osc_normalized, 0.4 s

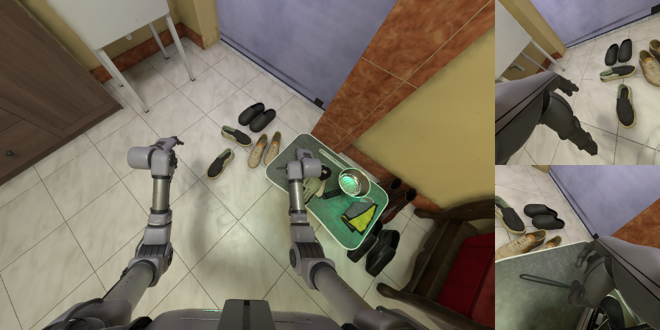R 551 -247 338, 0 0 -100, 98 -17 0, 14, tips 16 26 108, 23 67 109, 5 43 75, -11 40 66, -27 38 59. L 528 330 455, 0 0 -100, -100 0 0, 96, tips 15 12 123, 26 -105 124, 5 -106 125, -11 -40 66, -27 -38 59. Base. Camera 216 1 1143, 36 1 -93, 3 -100 0

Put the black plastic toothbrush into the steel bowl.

[-0.015, 0.026, -0.306, 0.001, 0.004, -0.030, 0.70, 0.000, 0.000, 0.000, 0.000, 0.000, 0.000, 0.000, 0.000, 0.000, 0.000, 0.000, 0.000, 0.000, 0.000, 0.000, 0.000, 0.000, 0.000, 0.000, 0.000, 0.000, -1.00, 0.000, 0.000, 0.000, 0.000, 0.000, 0.000, 0.000, 0.000, 0.000, 0.000, 0.000, 0.000, 0.000, 0.000, 0.000, 0.000, 0.000, 0.000]
